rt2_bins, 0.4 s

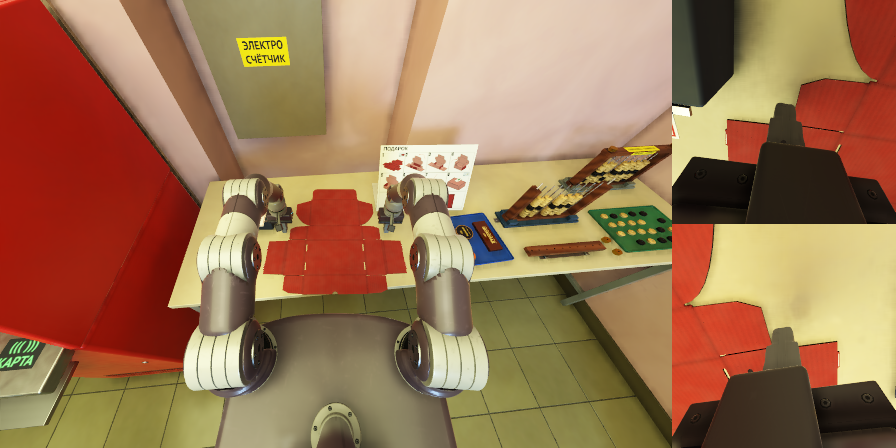R 566 -218 42, 1 0 -100, 0 -100 0, 0. L 567 224 42, 0 0 -100, 0 -100 0, 0. Base. Head 0 54. Camera 16 0 850, 58 0 -81, 0 -100 0

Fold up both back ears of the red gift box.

0 129 131 104 128 128 130 255 126 128 104 130 130 128 255 128 128 128 128 128
